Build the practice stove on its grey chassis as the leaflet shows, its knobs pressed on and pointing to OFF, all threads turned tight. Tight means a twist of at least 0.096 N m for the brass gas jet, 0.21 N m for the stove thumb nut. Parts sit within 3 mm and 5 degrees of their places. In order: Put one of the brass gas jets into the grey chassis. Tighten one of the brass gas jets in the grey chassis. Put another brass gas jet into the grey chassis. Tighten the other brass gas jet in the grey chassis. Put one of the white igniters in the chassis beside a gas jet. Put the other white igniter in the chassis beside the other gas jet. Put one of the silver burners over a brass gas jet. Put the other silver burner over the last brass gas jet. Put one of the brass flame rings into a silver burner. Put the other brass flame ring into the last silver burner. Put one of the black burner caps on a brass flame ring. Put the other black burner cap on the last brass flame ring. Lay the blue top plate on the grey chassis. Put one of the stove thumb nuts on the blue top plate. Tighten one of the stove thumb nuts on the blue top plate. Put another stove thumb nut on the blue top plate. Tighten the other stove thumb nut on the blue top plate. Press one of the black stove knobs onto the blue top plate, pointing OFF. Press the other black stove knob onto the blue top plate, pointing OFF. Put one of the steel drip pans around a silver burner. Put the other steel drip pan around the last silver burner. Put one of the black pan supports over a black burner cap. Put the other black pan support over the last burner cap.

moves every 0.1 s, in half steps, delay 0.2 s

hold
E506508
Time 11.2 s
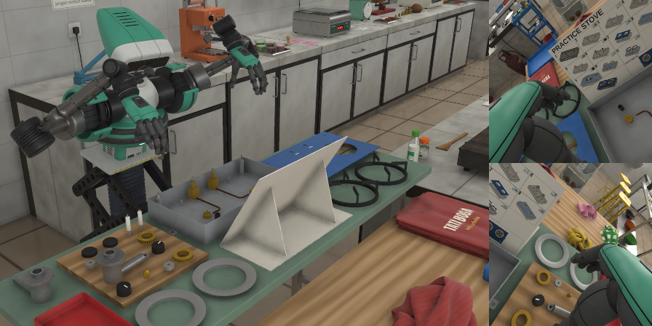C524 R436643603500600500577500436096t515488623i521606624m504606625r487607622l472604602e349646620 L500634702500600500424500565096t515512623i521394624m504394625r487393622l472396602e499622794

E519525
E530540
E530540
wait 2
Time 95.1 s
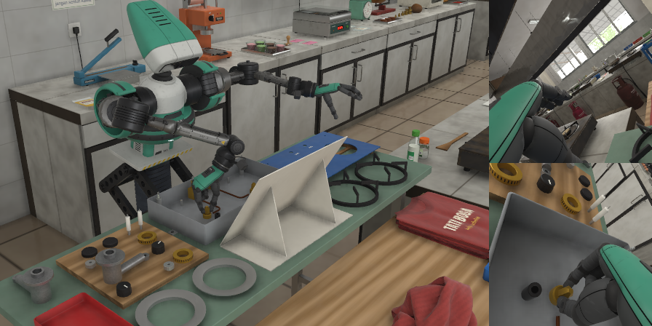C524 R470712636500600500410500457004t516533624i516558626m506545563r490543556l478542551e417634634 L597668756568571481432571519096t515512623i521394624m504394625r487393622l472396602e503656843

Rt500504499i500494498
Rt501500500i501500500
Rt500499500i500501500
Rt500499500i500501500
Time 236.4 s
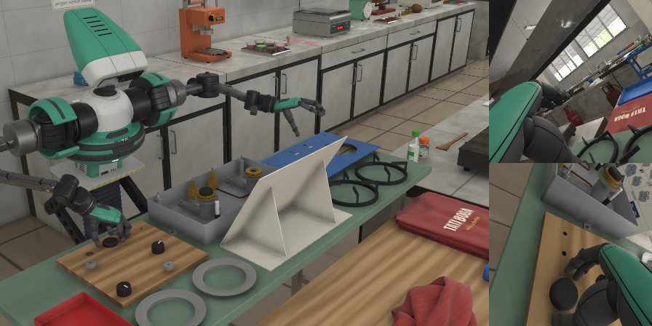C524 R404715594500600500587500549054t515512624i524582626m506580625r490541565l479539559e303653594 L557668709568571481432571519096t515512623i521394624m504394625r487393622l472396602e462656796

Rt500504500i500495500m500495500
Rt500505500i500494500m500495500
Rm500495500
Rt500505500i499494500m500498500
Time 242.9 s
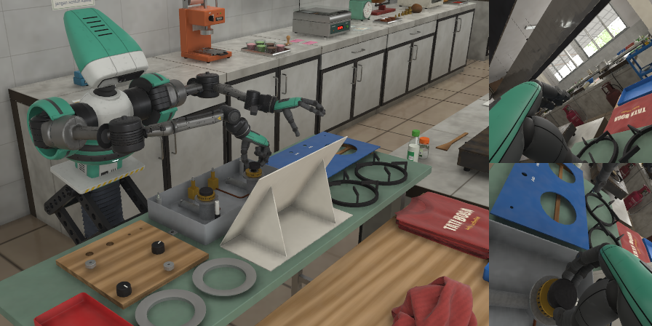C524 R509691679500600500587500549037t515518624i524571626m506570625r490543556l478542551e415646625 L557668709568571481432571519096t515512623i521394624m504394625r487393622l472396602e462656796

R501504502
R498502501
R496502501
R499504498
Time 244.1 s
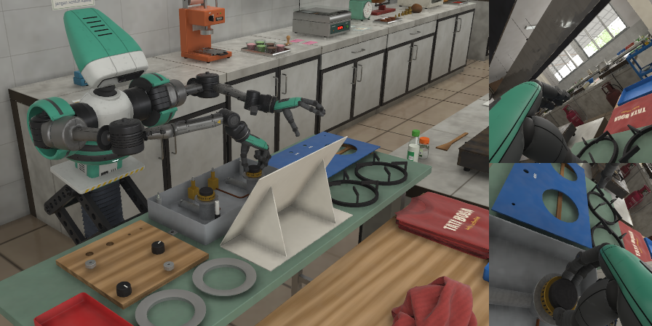C524 R509695679500600500587500549037t515518624i524571626m506570625r490543556l478542551e415647624 L557668709568571481432571519096t515512623i521394624m504394625r487393622l472396602e462656796

R500502500
Rt500511499i499494499m500496499
Rt500504500i500498500m500498500
Rt500499500i500501500m500501500
Rt500499500i500501500
Rt500499500i500502500m500502500
Rt500498500i500503500m500503500
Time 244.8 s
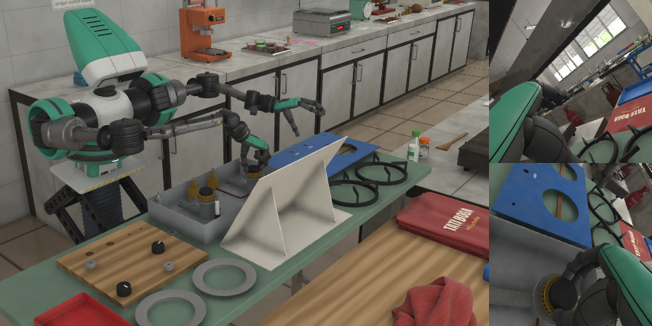C524 R509695679500600500587500549040t515516625i525572626m506571625r490543556l478542551e415647624 L557668709568571481432571519096t515512623i521394624m504394625r487393622l472396602e462656796

Rt500495500i500507500m500508501r500499502l500499501
Rt500492500i500511500m500514501r500497503l501497503
Rt500496500i499508500m500515501r500499506l501498505
Rm500509500r500499504l501499503
Rm500501500l500501504
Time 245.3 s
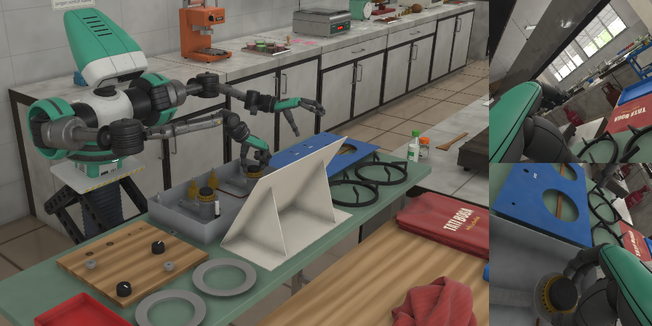C524 R509695679500600500587500549048t515512625i525577626m506574624r490542557l478541551e415647624 L557668709568571481432571519096t515512623i521394624m504394625r487393622l472396602e462656796

Rm500497500r500500502l500500503
R500496500r500500502
R500482500t500501500r500500502l500500502
R500468500r500500502l501500501
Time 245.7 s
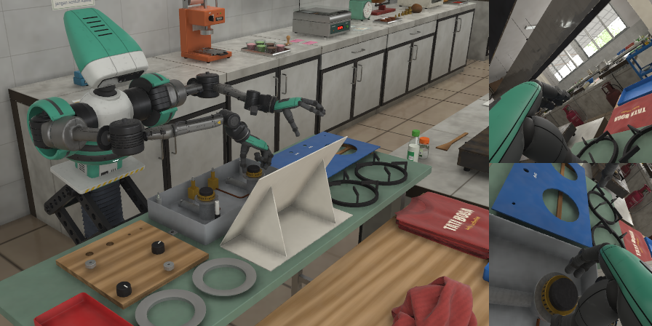C524 R509695679500600500587500549059t515510625i524583626m506585625r490540562l478540557e415647624 L557668709568571481432571519096t515512623i521394624m504394625r487393622l472396602e462656796

R500460500r500500502l501500501
R498462501r500500502
R497474500l500499501
hold
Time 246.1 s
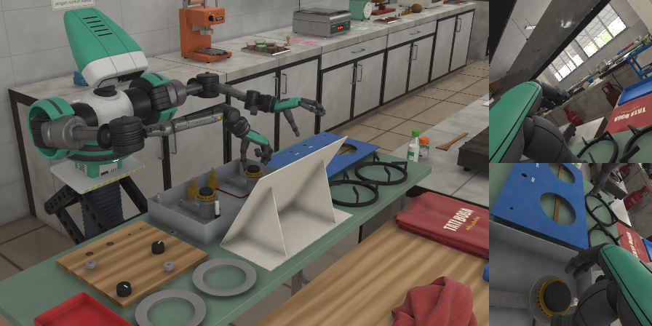C524 R509690679500600500587500549058t515510625i524583626m506584625r490540565l479540559e415645625 L557668709568571481432571519096t515512623i521394624m504394625r487393622l472396602e462656796

hold
R500500500
hold
Rt500498500i500503500m500501500r500500501
Rt500491501i499511501m499507501r500498512l501499504
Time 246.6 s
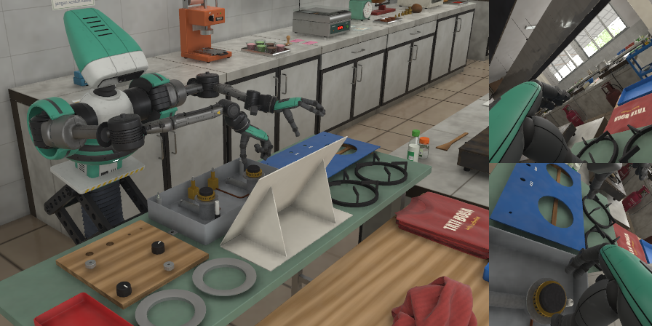C524 R509686679500600500587500549058t515510625i524583626m506584625r490540566l478539560e415644625 L557668709568571481432571519096t515512623i521394624m504394625r487393622l472396602e462656796

R500500500t500483500i498515500m499515501r498512541l501500525
Rt500481498i498517498m498519500r496539553l497524545
Rm498515499r497564538l492559538
Ri499506498m499508499r500547515l493562514
Rr501524500
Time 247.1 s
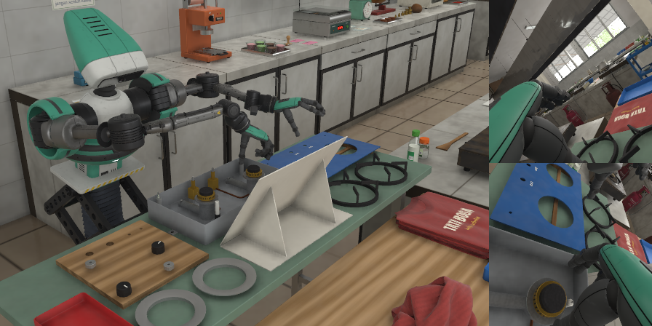C524 R509686679500600500587500549090t515494625i522600626m505598626r488552609l479541589e415644625 L557668709568571481432571519096t515512623i521394624m504394625r487393622l472396602e462656796

Rr501512498
R497498497t500502501i500493501m500498500r500503498l500498501 L496500498501502502500t500498501i500502501m500503500r500503500l500502501
R483498480500498500500t500504501i500491501m500495500r500499499l500497502e489494475 L484504490502514506500t500496501i500505501m500505500r500505500l500503502
R468498462t500504501i500493501e476494450 L470508481503526510500m500505500r500505500
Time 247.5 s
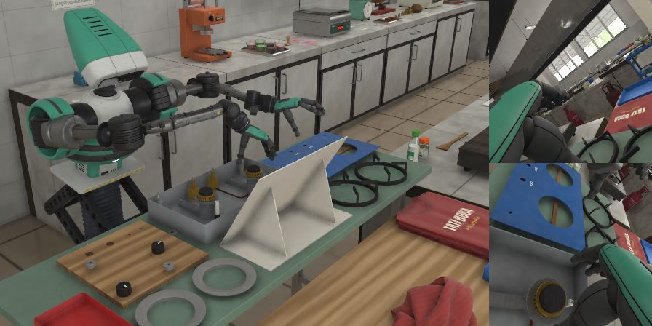C524 R509686679500600500587500549096t515488623i521606624m504606625r488602623l472602604e415644625 L557668709568571481432571519096t515512623i521394624m504394625r487393622l472396602e462656796

R453500448t500506501m500495500r500496500l500498501e464494433 L462508474506534513500t500493501i500506500m500505500r500505500
R448500442500498500500m500495500r500496500e455498428 L460510471507536515500m500505500r500505500l500503502
R446498436m500496500e451498429 L460510471507536515500t500494501i500502501m500501500l500504502
R443500433501496502500r500498500e447504432 L461510473506536513500t500485501i500507501m500504500
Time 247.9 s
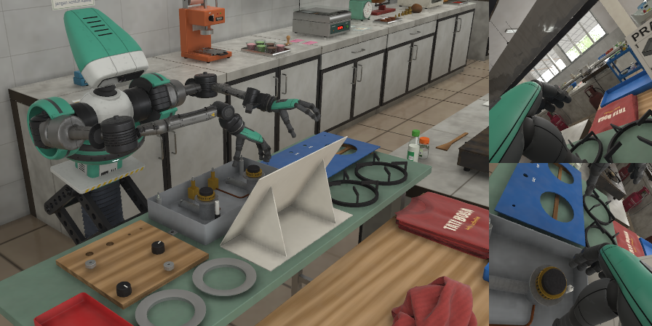C524 R503686672500600500587500550091t515493624i521597625m504601625r488600622l472598606e411643616 L551670705560576473431565532091t515507624i521401625m504400625r488399622l472398604e460657798

R442500431m500499500e442504434 L463510471508536512500t500499500i500503500m500501500
R439498431500496500500t500498499e437502438 L463510471510536512500t500493501i500506500m500503500
R439498431t500503501i500497501m500498500 L461510470510536512500t500508499i500496499m500499500
R442500431t500501500i501500500m500499500 L460510471512536511500t500506499m500499500
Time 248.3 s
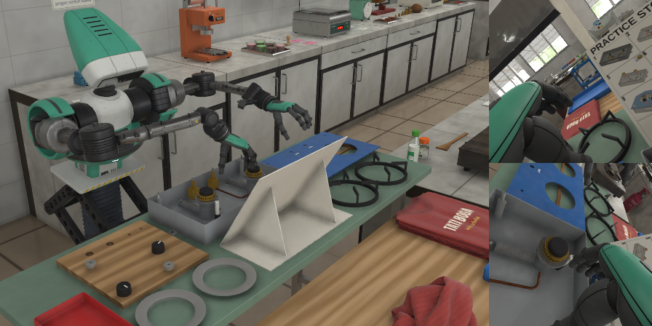C524 R493687660500600500586500552085t515497625i521596625m504597625r488597622l472597606e399643601 L544672700546582465435558550075t515495626i521407626m504403625r488403622l472402606e458656799

R442500431500498503500t500503500i500499500 L460510471512536511500m500499500
R442500431500496503500t500507501i500497500m500499500 L461512470513536510500
R440498433501496502500t500512501i499493501m500497500e429506463 L460510468512536508500
R442500431t500497499i500502500m500501500e429502469 L460512468514536507500
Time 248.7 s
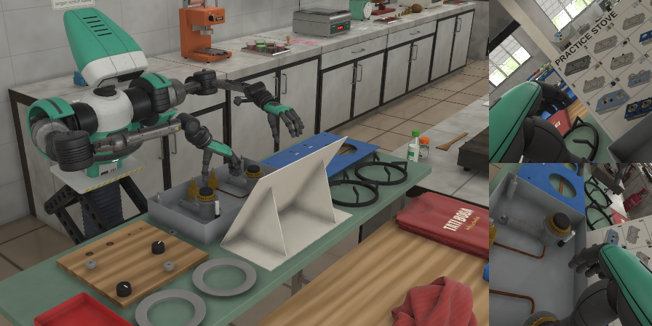C524 R479686644501600500585499553082t515498625i521595626m504596625r488597622l472597606e385645590 L534675693527588462448547572083t515502625i521404625m504403625r488403622l472402606e460654798

R442500431500496500500 L461510470514536507500
R440500433 L461510470515536506500
R440500433 L460512468515534506500
R442498431500498503500 L460512468515534506500
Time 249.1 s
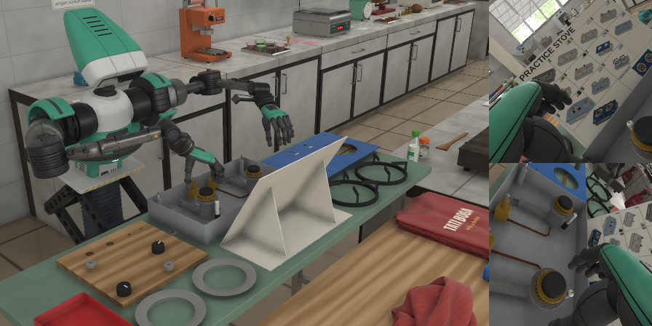C524 R466686630501600500583499555080t515500625i521595626m504596625r488597622l472597606e370647583 L525677687513593466467537587084t515503625i521404625m504403625r488403622l472402606e466653794

R442500431500496503500 L460512468515536503500
R442500431e432502494 L460510468514536501500
R442500431500498500500 L460510468516534500500
R440498433500496500500 L459512470516534500500
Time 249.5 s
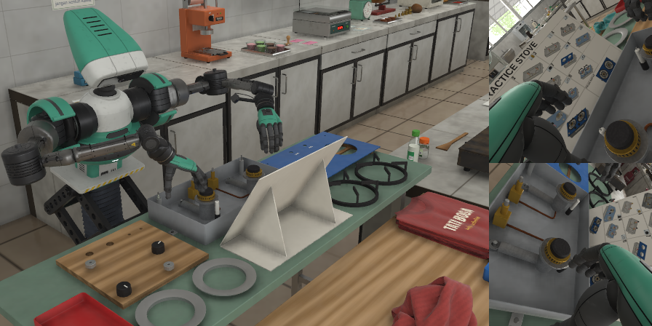C524 R454686615500600500582500557084t515497624i521596626m504596625r488597622l472597606e355650580 L516680680503597475490525596084t515503625i521404625m504403625r488403622l472402606e472651788

R440500433 L457512468516536500500
R444500434 L460512468516534497500
R448500439500498503500 L459512467515534496500
R452500444 L460512468515534496500
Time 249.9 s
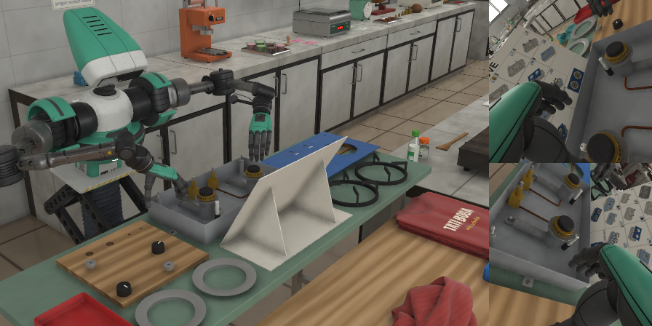C524 R441686601501600500581499559084t515497624i521596626m504596625r488597622l472597606e341651580 L507683674498599486515515598084t515503625i521404625m504403625r488403622l472402606e479649779

R461500454500498500500 L461510470515532496500e525484452
R469500466500498500500e475496505 L465510474512528495500
R482500481 L480504486506518498500
R495496494
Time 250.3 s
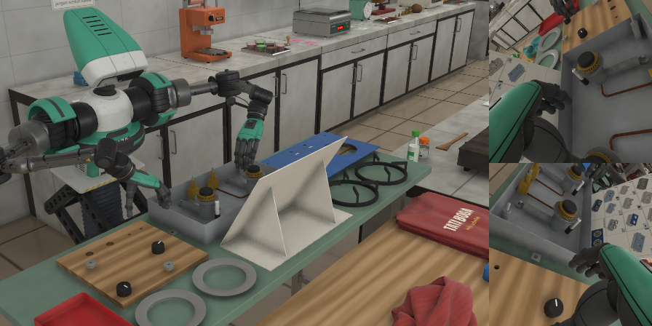C524 R432687589501600500580499560084t515497624i521596626m504596625r488597622l472597606e332652581 L499686668499600497539503592084t515503625i521404625m504403625r488403622l472402606e485647769

L500500503500500500500
hold
hold
hold
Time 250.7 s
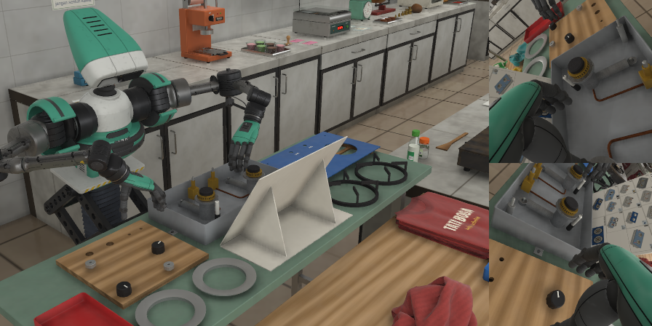C524 R429686587500600500580499560084t515497624i521596626m504596625r488597622l472597606e330651581 L496686666500600500546500589084t515503625i521404625m504403625r488403622l472402606e486646766

B500503500
B500508500
B500514500
B500519500
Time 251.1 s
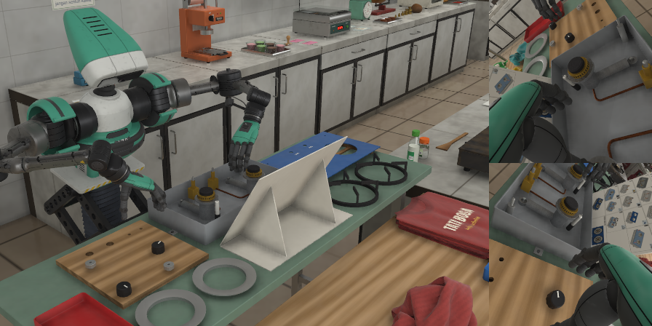C524 R429686587500600500580500560084t515497624i521596626m504596625r488597622l472597606e331651582 L496686666500600500546500589084t515503625i521404625m504403625r488403622l472402606e486646766

B500525500
B500530500
B500535499
B500540499
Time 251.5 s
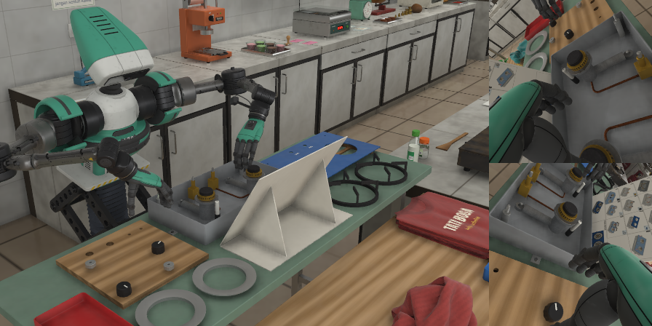C524 R434687593500600500580499560084t515497624i521596626m504596625r488597622l472597606e335651587 L501686672500600500546500589084t515503625i521404625m504403625r488403622l472402606e491646772

B500545500
B500549500
B500553499
B500556499
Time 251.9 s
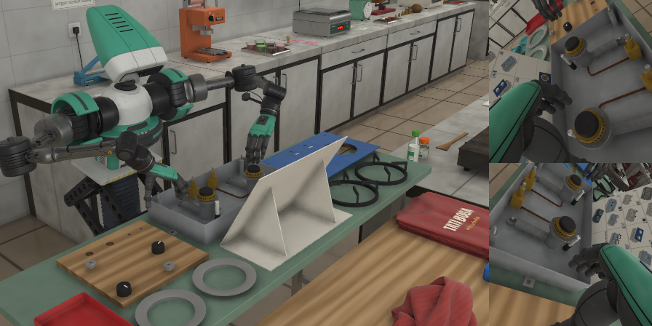C524 R443687603500600500580499560084t515497624i521596626m504596625r488597622l472597606e346651600 L510686682500600500546500589084t515503625i521404625m504403625r488403622l472402606e502646785

B500559500
B500562500
B500565499
B500567499
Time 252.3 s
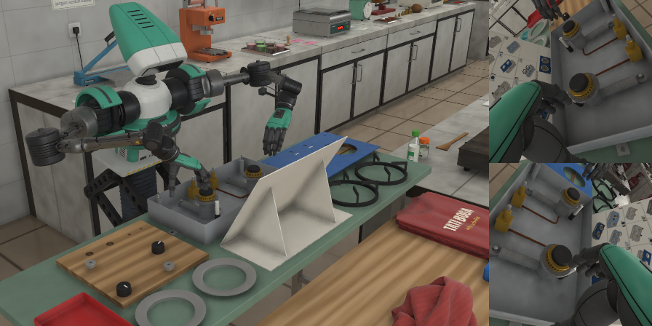C524 R460686623500600500580499560084t515497624i521596626m504596625r488597622l472597606e361651618 L527686702500600500546500589084t515503625i521404625m504403625r488403622l472402606e517646802

B500568499
B500568500
B500568500
B500568500
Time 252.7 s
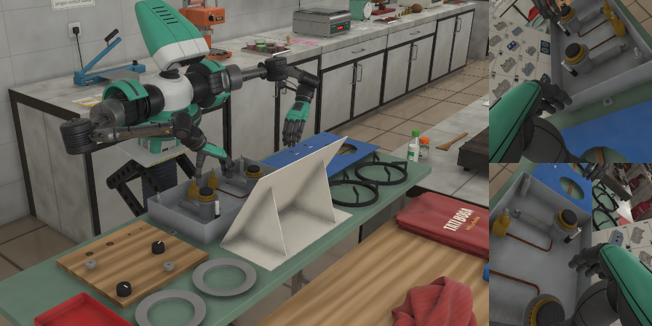C524 R475686642500600500580500560084t515497624i521596626m504596625r488597622l472597606e379651639 L543686720500600500546500589084t515503625i521404625m504403625r488403622l472402606e535646823

B500568499
B500567499
B500565499
B500563499
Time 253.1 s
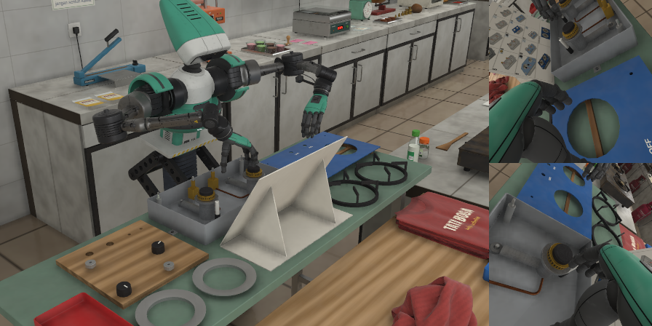C524 R496686666500600500580500559084t515497624i521596626m504596625r488597622l472597606e397651661 L564686745500600500546500589084t515503625i521404625m504403625r488403622l472402606e554646845

B500561499
B500558500
B500554500
B500550500
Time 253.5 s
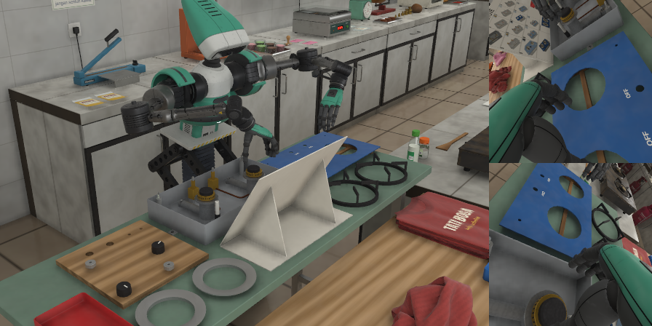C524 R511686684500600500581500559084t515497624i521596626m504596625r488597622l472597606e414651682 L579686763500600500547500588084t515503625i521404625m504403625r488403622l472402606e572646865

B500546499
B500542499
B500537500
B500532500
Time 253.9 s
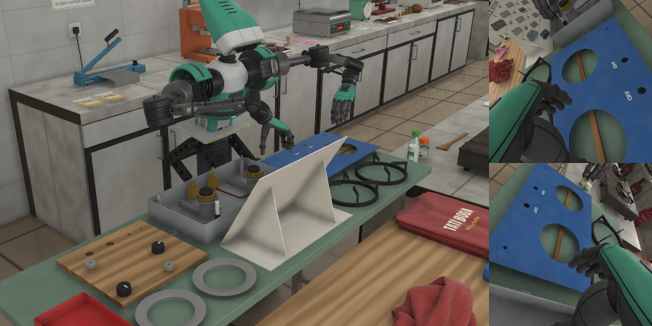C524 R526686701500600500581500559084t515497624i521596626m504596625r488597622l472597606e428651698 L594686780500600500547500588084t515503625i521404625m504403625r488403622l472402606e586646881

B500527500
B500522500
B500516500
B500510500
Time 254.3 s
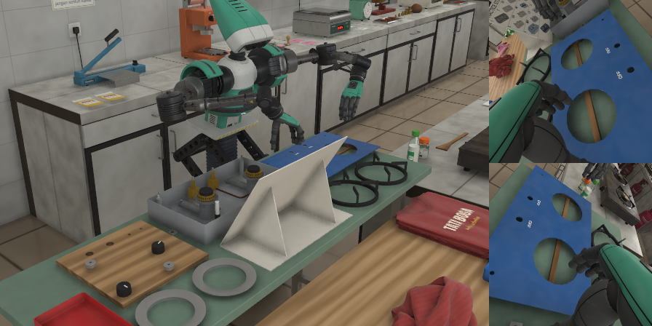C524 R537686713500600500581500559084t515497624i521596626m504596625r488597622l472597606e437651709 L605686792500600500547500588084t515503625i521404625m504403625r488403622l472402606e595646892

hold
hold
hold
R504522507 L504520507
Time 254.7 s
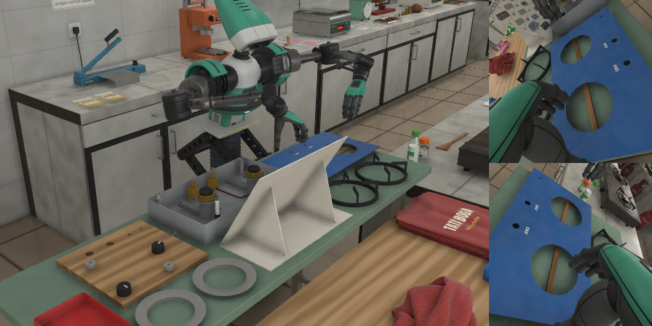C524 R540686717500600500581500559084t515497624i521596626m504596625r488597622l472597606e441651712 L608686796500600500547500588084t515503625i521404625m504403625r488403622l472402606e598646895

R509544516 L510546518
R509568516 L509570516
R504580507 L504580507
R500572503 L500572500
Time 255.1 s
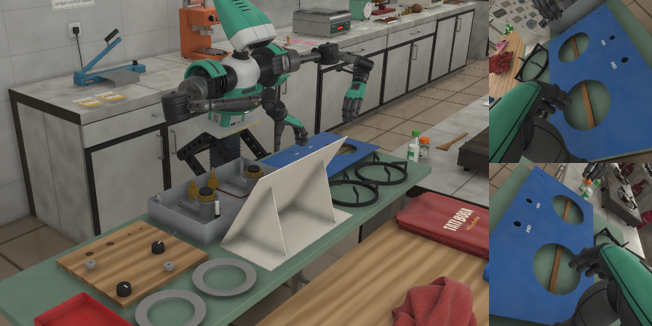C524 R540691718500600500581500559084t515497624i521596626m504596625r488597622l472597606e441652712 L608691797500600500547500588084t515503625i521404625m504403625r488403622l472402606e598647897

R499552498 L499552498
R500526500 L500526500
hold
hold
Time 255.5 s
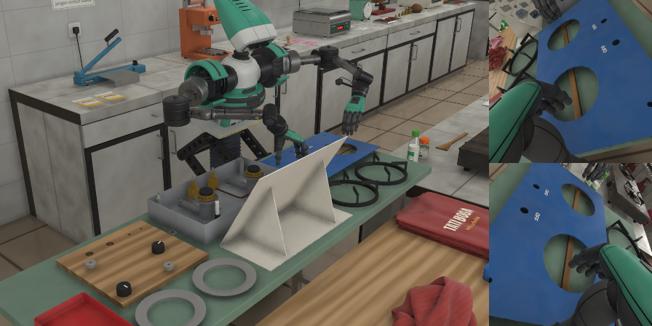C524 R541704719500600500581500559084t515497624i521596626m504596625r488597622l472597606e440656712 L609704798500600500547500588084t515503625i521404625m504403625r488403622l472402606e598651897

R500500500
hold
hold
hold
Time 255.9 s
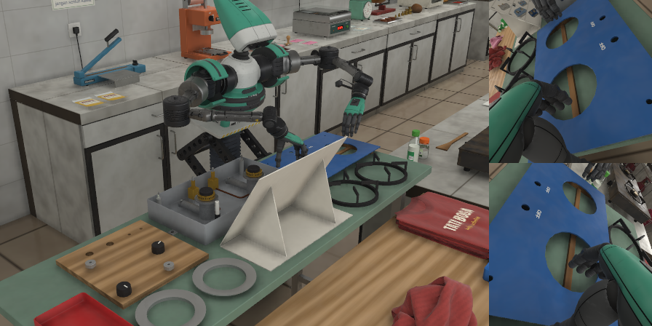C524 R541706719500600500581500559084t515497624i521596626m504596625r488597622l472597606e441657712 L609706798500600500547500588084t515503625i521404625m504403625r488403622l472402606e597651897

L501498502
hold
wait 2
R495516497500498500500 L489518496
R491532492 L481538493
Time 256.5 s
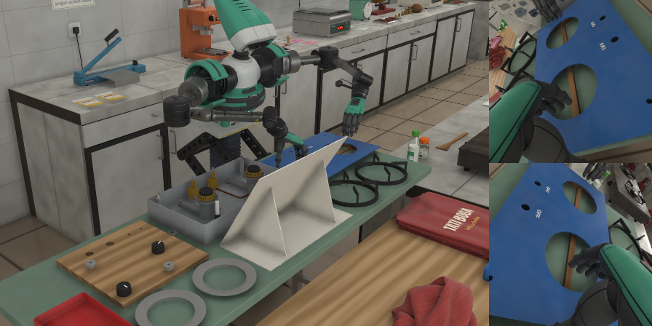C524 R541707719500600500581500559084t515497624i521596626m504596625r488597622l472597606e441657712 L609706798500600500547500588084t515503625i521404625m504403625r488403622l472402606e597651897

R491536492500498500500 L483542493502500499500e503502492
R495530497 L490536495
R497528500 L496530498
R500524500 L498530501
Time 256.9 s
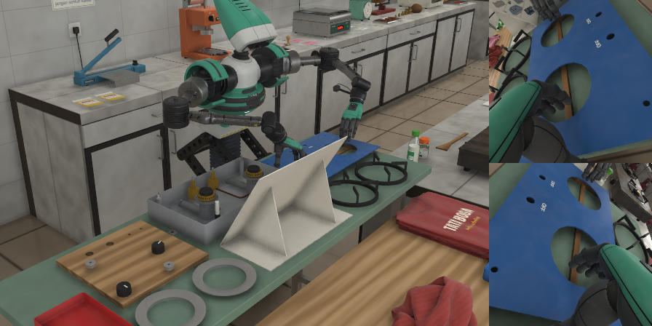C524 R540712718500600500580500560084t515497624i521596626m504596625r488597622l472597606e440658712 L606712797500600500547500588084t515503625i521404625m504403625r488403622l472402606e598652897

R500514500 L500518500
R500506500 L500506500
hold
hold
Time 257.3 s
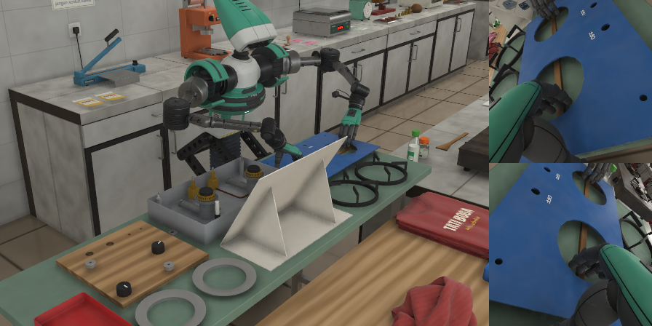C524 R539716718500600500580500560084t515497624i521596626m504596625r488597622l472597606e440659712 L606718797501600500547499588084t515503625i521404625m504403625r488403622l472402606e598653896

Rt500506500i500496500m500494500r500495500l500495502 Lt500496500i500506500m500506500r500506500l500502501
Rt500512500i500490500m500489500r500489500l501490503 Lt500490500i500512500m500511500r500511500l501507503
Rt500512500i500490500m500488500r500489500l500489502 Lt500489500i500513500m500512500r500512500l501509503
Rt500511500i500490500m500488500r500489500l500496500 Lt500490500i500506500m500511500r500511500l500511502
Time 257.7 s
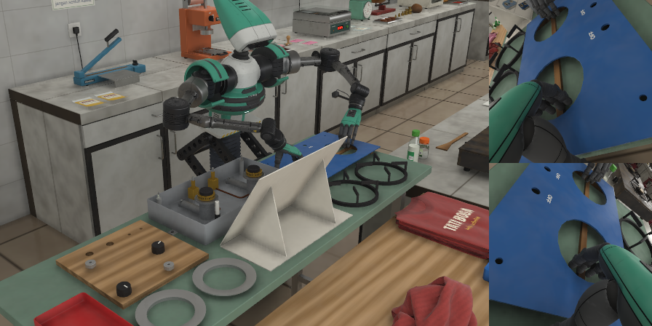C524 R539717718500600500580499560082t515499624i521595626m504596625r488595622l472596607e440659713 L606718797501600500547499588082t515502625i521405625m504405625r488404622l472403606e598653896

Rt500499500i500497500m500495500r500495500l500499499 Lt500492500i500505500m500505500r500505500l500506501
Rt501500500i500501500m500501500r499500500l500498500 Lt500498500i500503500m500500499r500501500l500506500
R500498500t501512500i500497500m500500499r500499500 Lt501486499i500508499m500502499r500502500
Rt501524497i500490499m500495499r500498500 Lt501475497i500513499m500505499r500503500
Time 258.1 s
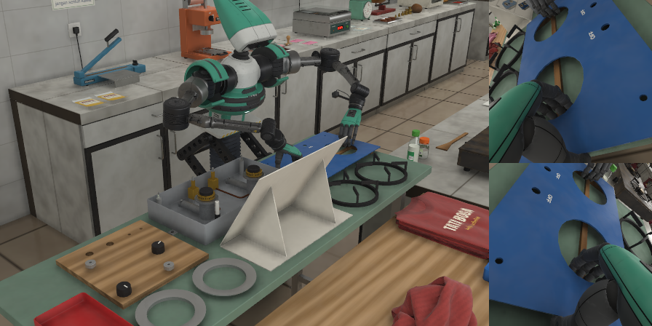C524 R539717718500600500580499560060t515508624i521585626m504582625r488585622l473585609e440659712 L606718796501600500547499588060t515492625i521416625m504418625r488415622l473415609e598653896

Rt502530495i500486499m500493499r500496500 Lt502472496i500515499m500507500r500504500
Rm500493499 Lt502471495i500517498m500509499l500501500
Rt503529495i500484498m500491499r500495499l500496500 Lt503471495i500517498r500505500l500504500
Rt503527495m500492499 Lt503474496i500515498m500505499
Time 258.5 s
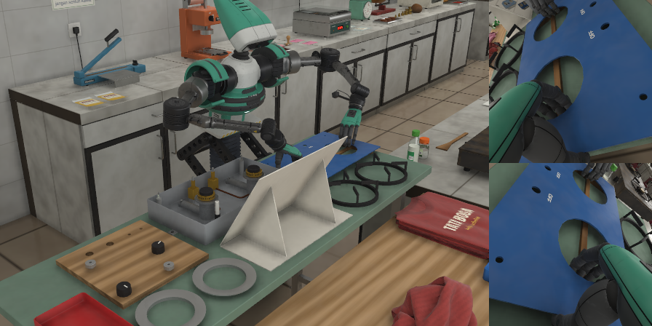C524 R539717718500600500580500560056t515512624i521584626m504582625r488586622l473583609e440659712 L606718797501600500547499588056t515490625i521418625m504419625r488415622l473419609e598653896

Rt503525496i500487499m500494499l499495500 Lt502478497i500512499m500503499
Rt503521497i500490499m500496499l499496500 Lt502482498i500510499m500502500
Rt503518498i500492500m500498500 Lt502485499i500508500r499503500
Rt502516499i500493500r499497500l500498500 Lt502487499i500507500m500501500l500501500
Rt502515499i500494500m500498500 Lt502488499
Rt502515499 Li500507499
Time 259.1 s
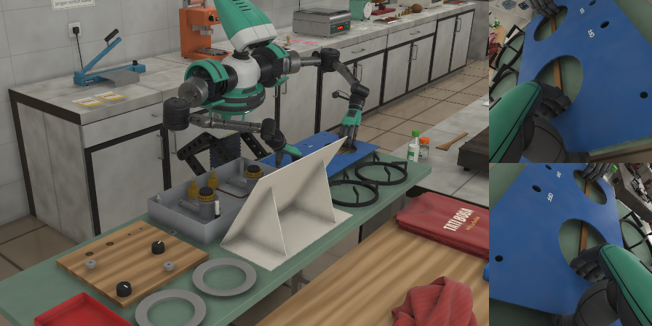C524 R540717718501600500579499561055t515511624i521582625m504580625r488585621l472581609e440659713 L606718797501600500547499588055t514490624i521420626m504421625r488416622l473422609e598653896

Rt503517498 Lt503486499
Rt503518498i500492499m500497499
hold
R498490501 L498490501
R498480501 L498480501
R497466503 L496468501
R493458504e490480501 L494458502
R488444508500502500500 L491444505
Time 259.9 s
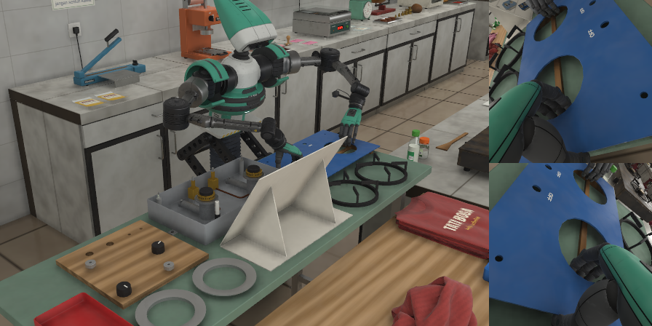C524 R539715718500600500579500561055t515511624i521582625m504579625r488585621l473580609e440659713 L606717797501600500547499588055t515490624i521420625m504421625r488416622l473422609e598653896

R484432512 L485432507500500500500
R479424513500504500500 L482424507500502500500
R479424513t503516498i500493500 L481422509
R481428511 L482428507e495480510
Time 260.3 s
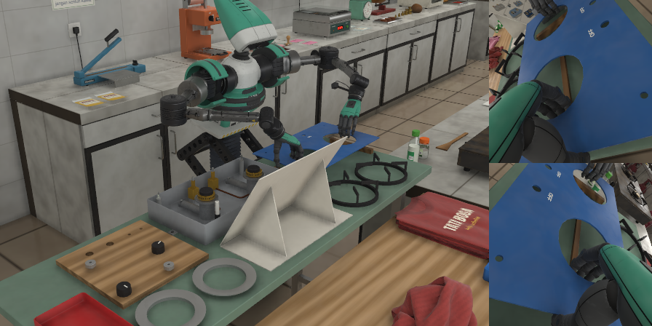C524 R537705719500600500580500560055t515511624i521582625m504580625r488585621l473580609e437655713 L604706797501600500547499588055t515490624i521420625m504421625r488416622l473422609e597651898

R482440510 L487440506
R488458508 L490458504498500501500
R495478504 L496478501
L498492501
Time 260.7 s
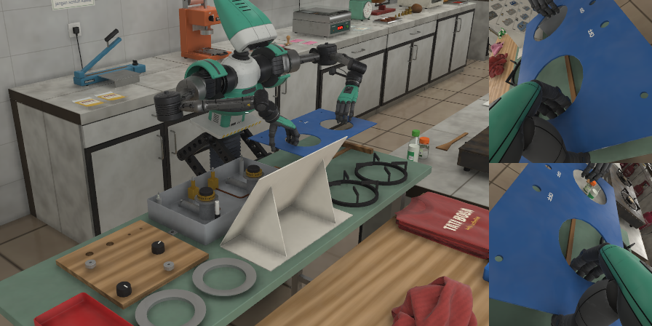C524 R534692721501600500580500560055t515511624i521582625m504579625r488585621l472580609e433652714 L601693799501600500548499588055t515490624i521420625m504421625r488416622l473422609e596648900

hold
hold
R498498501500502500500 B500499500
L498498501500500500500 B500494500
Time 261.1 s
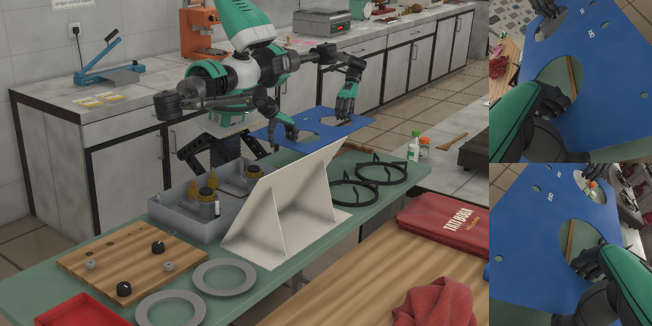C524 R533688722501600500580500560055t515511624i521582625m504580625r488585621l473580609e433652714 L601690799500600500549500587055t515490624i521420625m504421625r488416622l473422609e596647900

B500487500
L497496497 B500479500
B500472499
B500466499
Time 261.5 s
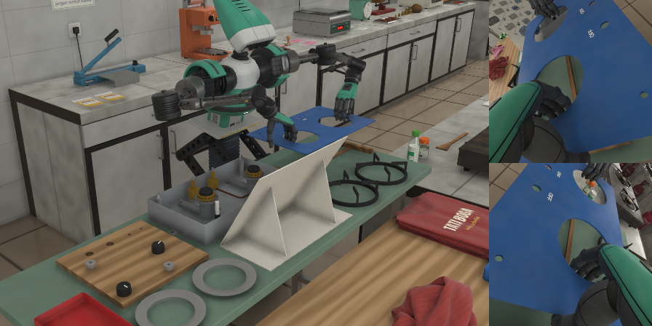C524 R531688720500600500580500559055t515511624i521582625m504580625r488585621l473580609e431652713 L599690797500600500549500587055t515490624i521420625m504421625r488416622l473422609e594647898

B500460499
L497496500 B500454499
B500449499
B500445499
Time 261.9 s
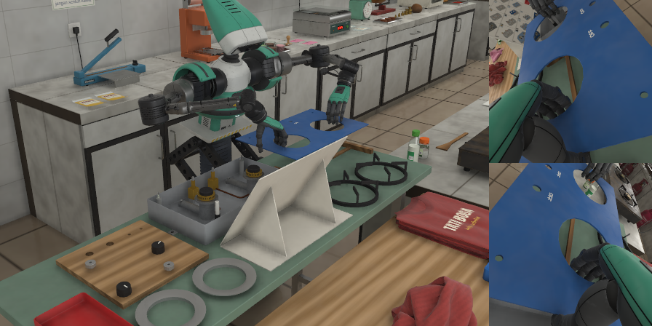C524 R520689708500600500581500559055t515511624i521582625m504580625r488585621l473580609e422652702 L589690785500600500549500587055t515490624i521420625m504421625r488416622l473422609e586647888

B500441499
B500438499
B501436499
B501435499
